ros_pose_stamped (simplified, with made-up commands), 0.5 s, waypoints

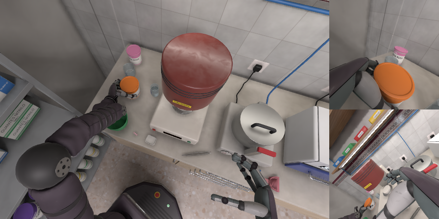R 482 -8 355, -6 98 -21, 100 5 -6, 114, tips 15 -24 137, 21 109 141, 4 109 141, -13 110 136, -28 111 118. L 588 574 51, 75 -16 -65, -21 -98 0, 92, tips 15 12 139, 21 -96 140, 4 -94 141, -12 -92 136, -28 -94 121. Camera 369 135 828, 30 24 -92, 65 -76 1
right_pose: {position: {x: 0.4822, y: -0.0080, z: 0.3548}, orientation: {x: -0.550, y: -0.549, z: -0.418, w: 0.471}}
right_gripper: {position: 0.1142}
right_thumb: {thumb_x: 0.0151, thumb_y: -0.0244, thumb_z: 0.1374}
right_index: {index_x: 0.0211, index_y: 0.1092, index_z: 0.1406}
right_middle: {middle_x: 0.0039, middle_y: 0.1095, middle_z: 0.1405}
right_ring: {ring_x: -0.0126, ring_y: 0.1100, ring_z: 0.1359}
right_little: {little_x: -0.0281, little_y: 0.1111, little_z: 0.1181}
left_pose: {position: {x: 0.5884, y: 0.5735, z: 0.0514}, orientation: {x: 0.903, y: -0.095, z: 0.418, w: 0.044}}
left_gripper: {position: 0.0923}
left_thumb: {thumb_x: 0.0152, thumb_y: 0.0120, thumb_z: 0.1394}
left_index: {index_x: 0.0209, index_y: -0.0963, index_z: 0.1404}
left_middle: {middle_x: 0.0039, middle_y: -0.0942, middle_z: 0.1405}
left_ring: {ring_x: -0.0124, ring_y: -0.0920, ring_z: 0.1358}
left_little: {little_x: -0.0278, little_y: -0.0937, little_z: 0.1211}

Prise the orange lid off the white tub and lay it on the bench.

right_pose: {position: {x: 0.4628, y: 0.0893, z: 0.3374}, orientation: {x: -0.524, y: -0.689, z: -0.327, w: 0.380}}
left_pose: {position: {x: 0.5819, y: 0.5739, z: 0.0679}, orientation: {x: 0.903, y: -0.095, z: 0.418, w: 0.044}}
left_gripper: {position: 0.0736}
left_thumb: {thumb_x: 0.0171, thumb_y: -0.0323, thumb_z: 0.1385}
left_index: {index_x: 0.0199, index_y: -0.0732, index_z: 0.1396}
left_middle: {middle_x: 0.0039, middle_y: -0.0827, middle_z: 0.1395}
left_ring: {ring_x: -0.0124, ring_y: -0.0850, ring_z: 0.1358}
left_little: {little_x: -0.0278, little_y: -0.0933, little_z: 0.1211}
